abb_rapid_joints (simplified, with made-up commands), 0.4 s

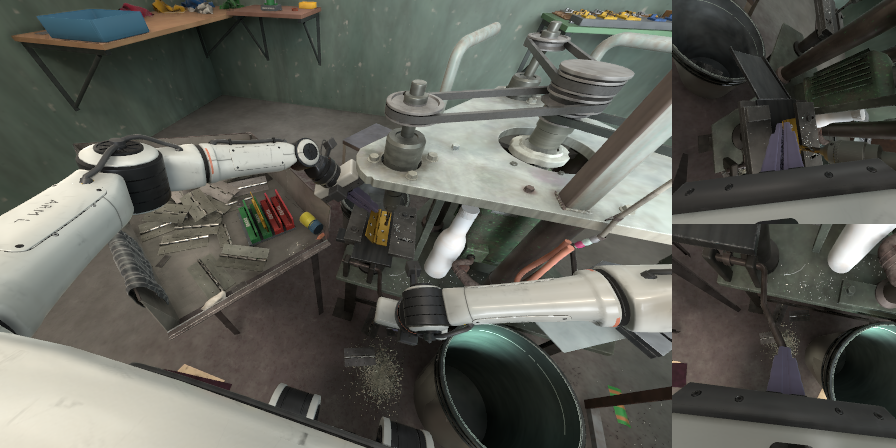R joints 79 21 -120 110 -129 66 -76, 384 -74 476, 24 -1 -97, 0 -100 1, 0. L joints 79 27 -99 62 124 -39 21, 642 45 609, 26 -65 -71, 0 -74 67, 1. Torso joints 112. Head 15 48. Camera 146 20 1079, 65 17 -74, 26 -97 0
T_ROB_R: MoveAbsJ [78.9,21.1,-119.7,110.2,-128.9,66.2,-76.1], v10, fine, tool0;
T_ROB_R: g_MoveTo 0.0;
T_ROB_L: MoveAbsJ [79.2,27.0,-98.8,61.7,123.6,-39.4,20.7], v10, fine, tool0;
T_ROB_L: g_MoveTo 1.5;
Set_torso [112.0];
Set_head [15.0,48.0];

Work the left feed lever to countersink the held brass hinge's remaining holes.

T_ROB_R: MoveAbsJ [82.3,22.2,-118.3,112.7,-125.6,67.4,-76.9], v80, fine, tool0;
T_ROB_L: MoveAbsJ [82.7,36.0,-105.4,82.5,115.8,-30.4,33.5], v300, fine, tool0;
T_ROB_L: g_MoveTo 0.4;
Set_torso [113.5];
